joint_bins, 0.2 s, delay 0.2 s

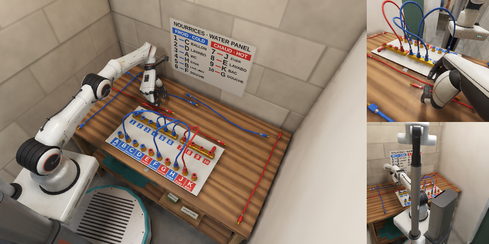R joints 13 76 32 -151 -140 61, 648 -281 74, -6 -47 -88, -98 18 -3, 10, tips 24 44 155, 25 89 157, 9 62 105, -14 57 94, -30 56 84. Torso joints 589. Base. Camera -221 -623 1124, 58 14 -80, 24 -97 0

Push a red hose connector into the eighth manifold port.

129 133 123 128 126 128 19 128 128 128 128 128 128 128 128 128 128 128 128 128 128 128 128 128 128 128
